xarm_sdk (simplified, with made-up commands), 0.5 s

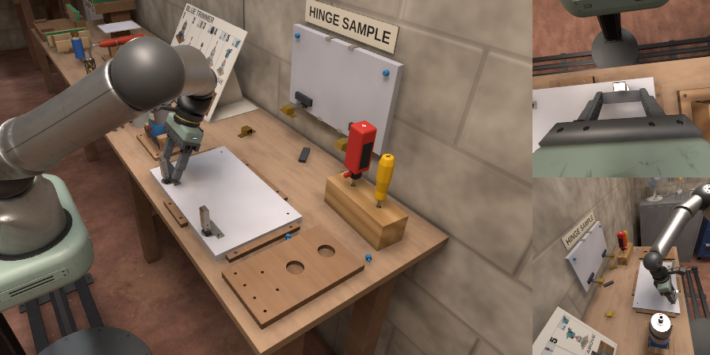R 369 37 55, -43 2 -90, 3 100 1, 66. Camera 90 -778 624, 46 67 -58, 83 -56 1
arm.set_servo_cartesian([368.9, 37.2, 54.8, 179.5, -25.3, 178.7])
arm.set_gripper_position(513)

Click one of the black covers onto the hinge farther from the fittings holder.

arm.set_servo_cartesian([369.8, 37.3, 34.0, 179.6, -25.3, 178.5])
arm.set_gripper_position(436)
